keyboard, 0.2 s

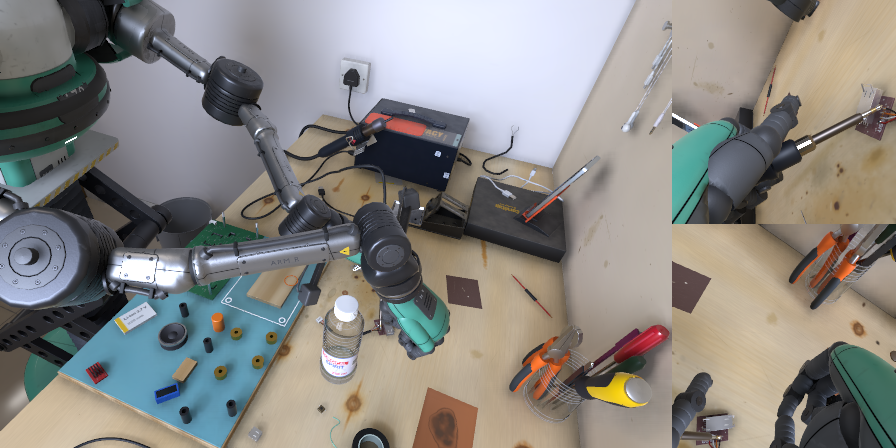R 135 494 350, -19 96 23, 92 25 -31, 0, tips 17 39 106, 19 51 107, 7 44 69, -10 41 61, -22 40 55. L 130 523 495, 26 85 46, -96 17 23, 0, tips 66 -95 79, 22 -46 76, 5 -43 70, -12 -40 63, -29 -44 58. Base. Camera 558, 5 64 77, 100 -7 0

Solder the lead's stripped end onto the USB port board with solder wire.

L> f1
